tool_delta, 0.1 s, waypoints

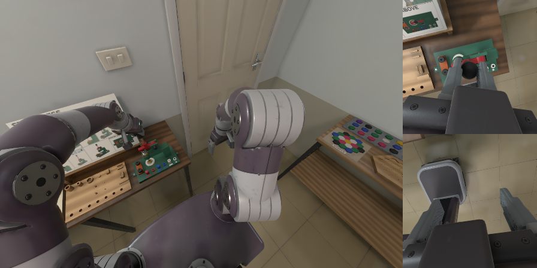R 91 546 369, 0 100 0, 86 0 52, 94. L -291 472 397, -4 91 42, 99 -2 13, 27. Base. Camera 742, 0 77 64, 100 0 0

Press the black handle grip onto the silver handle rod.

R501499500 L497500505500500500492 B500499500
